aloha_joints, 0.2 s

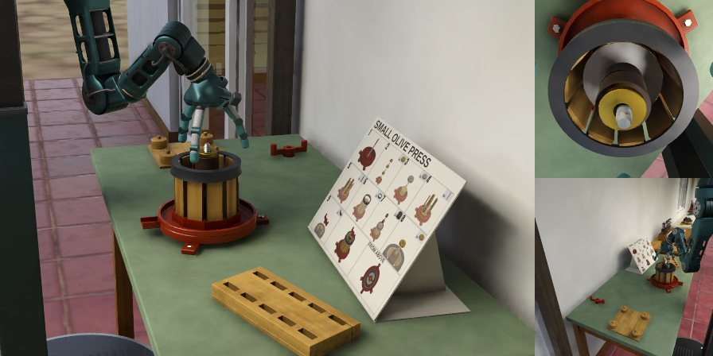R joints 58 5 127 32 -103 141, 301 -249 201, 0 -2 -100, -100 7 0, 148, tips 0 -85 152, 73 42 153, -73 42 152. Torso joints 764. Base. Camera -128 -1801 723, 32 88 -35, 94 -34 3
[1.012, 0.088, 2.216, 0.554, -1.791, 2.464, 1.00, 0.000, -0.085, 0.152, 0.073, 0.042, 0.153, -0.073, 0.042, 0.152, 0.764, 0.000, 0.000, 0.000]

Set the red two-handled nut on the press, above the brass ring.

[0.978, 0.106, 2.210, 0.546, -1.794, 2.468, 0.95, 0.000, -0.074, 0.152, 0.067, 0.038, 0.153, -0.067, 0.038, 0.153, 0.765, 0.000, 0.000, 0.000]
